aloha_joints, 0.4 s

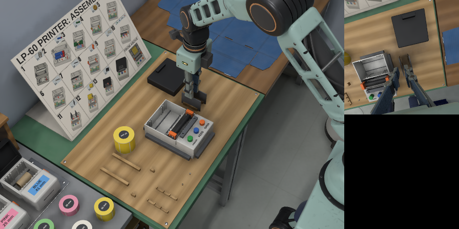R joints 0 42 -22 97 21 45 -31, 531 -141 85, 0 0 -100, -1 -100 0, 18. Torso joints 399. Base. Camera 120 628 1093, 32 -52 -79, -85 -53 0
[-0.005, 0.739, -0.384, 1.697, 0.373, 0.777, -0.542, 0.13, 0.399, 0.000, 0.000, 0.000]

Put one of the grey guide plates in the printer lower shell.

[0.004, 0.768, -0.368, 1.703, 0.386, 0.738, -0.551, 0.13, 0.399, 0.000, 0.000, 0.000]
